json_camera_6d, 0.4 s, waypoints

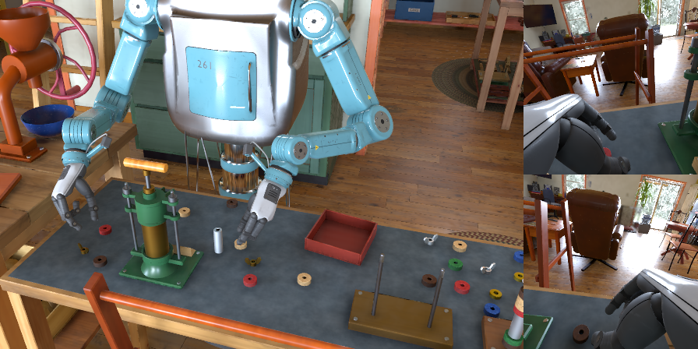R -415 108 1174, 42 89 17, -58 41 -71, 17, tips 15 24 124, 15 69 125, 7 44 74. L -46 134 1125, -52 74 42, -2 -51 86, 17, tips 15 -24 124, 15 -69 126, 6 -44 75. Base. Camera 788, 0 -86 -51
{"right": {"position": [-0.415, 0.108, 1.174], "rotation": [0.698, -0.202, -0.687, -0.578, 0.406, -0.707], "gripper": 0.017, "thumb": [0.015, 0.024, 0.124], "index": [0.015, 0.069, 0.125], "middle": [0.007, 0.044, 0.074]}, "left": {"position": [-0.046, 0.134, 1.125], "rotation": [-0.856, -0.438, -0.275, -0.019, -0.506, 0.863], "gripper": 0.017, "thumb": [0.015, -0.024, 0.124], "index": [0.015, -0.069, 0.126], "middle": [0.006, -0.044, 0.075]}, "base": [0.000, 0.000, 0.000]}

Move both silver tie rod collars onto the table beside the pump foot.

{"right": {"position": [-0.325, 0.024, 1.089], "rotation": [0.806, -0.329, -0.492, -0.306, 0.481, -0.822], "gripper": 0.018, "thumb": [0.015, 0.025, 0.124], "index": [0.015, 0.069, 0.125], "middle": [0.007, 0.044, 0.074]}, "left": {"position": [-0.150, 0.046, 1.051], "rotation": [-0.815, -0.577, -0.060, 0.285, -0.490, 0.824], "gripper": 0.017, "thumb": [0.015, -0.024, 0.124], "index": [0.015, -0.069, 0.126], "middle": [0.006, -0.043, 0.075]}, "base": [0.000, 0.000, 0.000]}
